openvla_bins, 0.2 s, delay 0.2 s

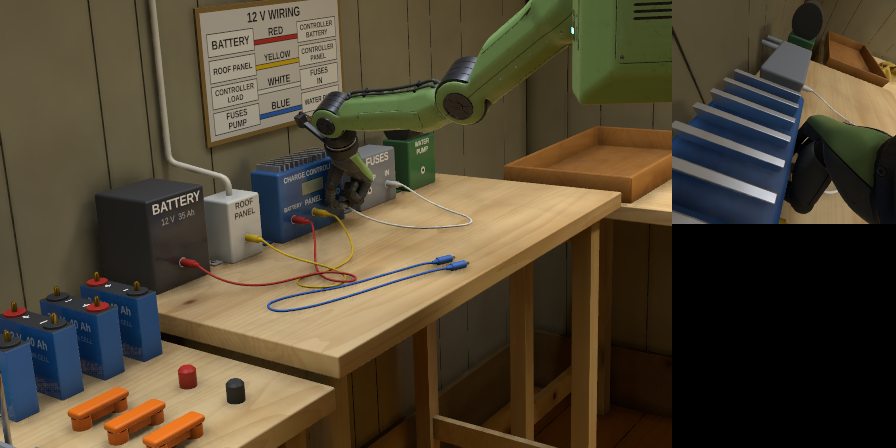R 5 -27 1960, -27 93 24, 67 0 74, 0, tips 17 36 105, 18 57 108, 7 46 63, -11 44 56. Base. Camera 530, -6 -96 -27

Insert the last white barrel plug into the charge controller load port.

130 130 130 127 129 125 0 128 128 128 128 128 128 128 128 128 128 128 128 128 128 128
